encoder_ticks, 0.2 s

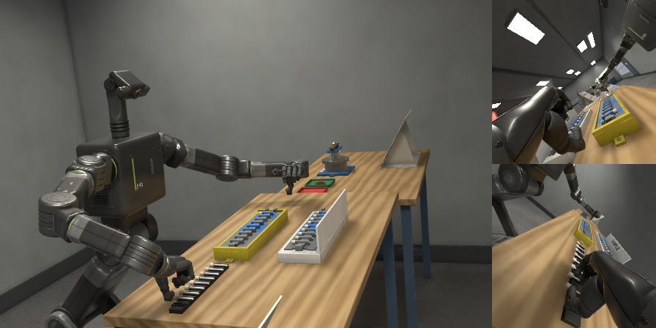R joints 75 70 -86 58 142 -92 -108, 415 -454 28, 0 27 -96, -1 96 27, 9, tips 17 30 107, 18 64 107, 6 43 74, -10 40 66, -21 39 59. L joints 45 53 -34 56 152 -95 -92, 475 325 103, 7 -82 -57, -5 57 -82, 22, tips 17 -22 107, 17 -73 108, 7 -44 74, -10 -40 66, -21 -39 59. Torso joints 294. Base. Camera 1112 -1604 580, -37 91 -18, 93 36 -11
2901,2844,1074,2706,3668,1000,815,9,17,30,107,18,64,107,6,43,74,-10,40,66,-21,39,59,2564,2648,1664,2683,3774,969,997,22,17,-22,107,17,-73,108,7,-44,74,-10,-40,66,-21,-39,59,294,0,0,2048

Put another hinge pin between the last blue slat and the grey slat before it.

2874,2833,1076,2691,3672,1012,791,9,17,29,107,18,64,107,6,44,74,-10,40,66,-22,39,59,2564,2648,1664,2682,3773,969,997,22,17,-22,107,17,-73,108,7,-43,73,-10,-40,65,-21,-40,59,294,0,0,2048
